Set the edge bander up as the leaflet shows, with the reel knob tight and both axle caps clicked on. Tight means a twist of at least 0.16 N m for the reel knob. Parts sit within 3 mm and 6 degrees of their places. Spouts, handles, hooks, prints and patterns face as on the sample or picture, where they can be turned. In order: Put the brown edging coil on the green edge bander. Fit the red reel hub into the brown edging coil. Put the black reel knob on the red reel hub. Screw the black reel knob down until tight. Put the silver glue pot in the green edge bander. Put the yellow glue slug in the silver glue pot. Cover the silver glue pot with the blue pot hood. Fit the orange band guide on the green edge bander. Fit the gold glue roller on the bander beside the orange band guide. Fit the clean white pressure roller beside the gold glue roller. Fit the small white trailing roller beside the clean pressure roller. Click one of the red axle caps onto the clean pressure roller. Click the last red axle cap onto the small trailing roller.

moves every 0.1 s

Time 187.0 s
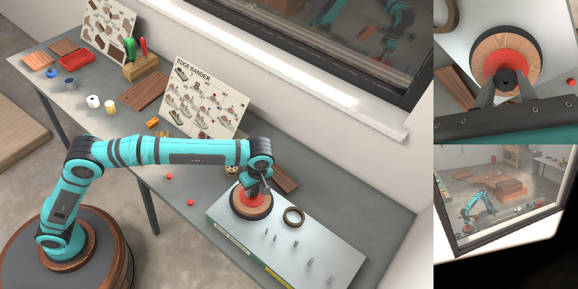C551 R536762413500600500410500456038

R498499500500548500500
R498499500500559500500
R498499500500567500500
R498499500500570500500
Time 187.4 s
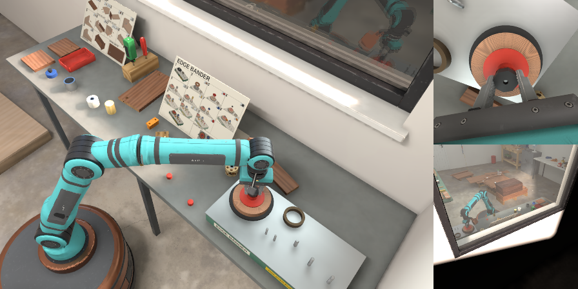C551 R536762413500600500401500516038

R498499500500572500500
R498499500500572500500
R498499500500572500500
R498499500500572500500
